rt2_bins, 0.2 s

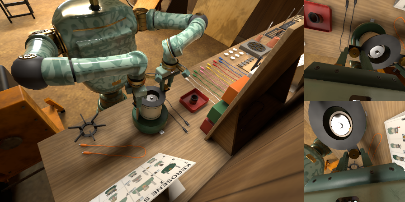R 425 -32 216, 0 0 -100, 96 -26 0, 36. L 425 133 218, 0 0 -100, -3 -100 0, 37. Base. Camera 782 -257 746, -47 41 -78, 60 80 6

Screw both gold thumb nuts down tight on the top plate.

0 128 128 128 128 128 213 170 128 128 128 127 127 213 170 128 128 128
